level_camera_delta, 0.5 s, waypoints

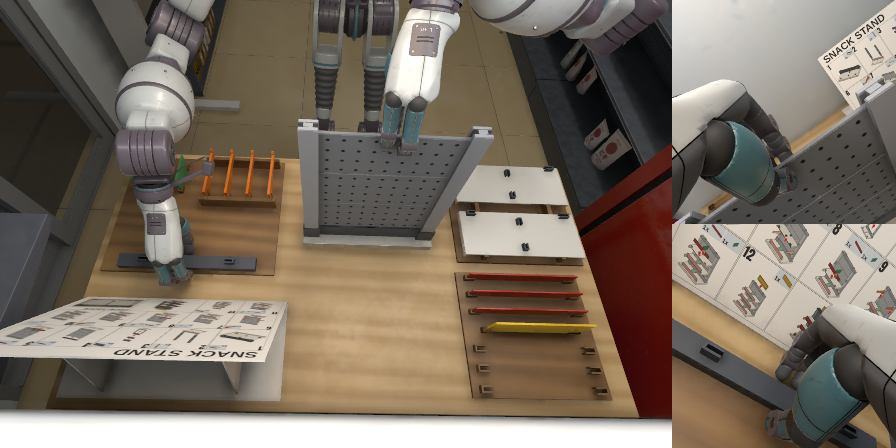R -294 748 295, 0 100 0, -1 0 -100, 38, tips 21 29 153, 30 87 155, 6 87 155. L 106 424 373, -1 99 -11, 12 11 99, 1, tips 22 -48 153, 29 -70 154, 5 -68 154. Base. Camera 1639, 4 89 46, 100 -4 0

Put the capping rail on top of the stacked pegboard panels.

R500500500500500500492t500505500i500495500m500494499 L500501500500500499499t500495498i500503499m500502499 B500500500
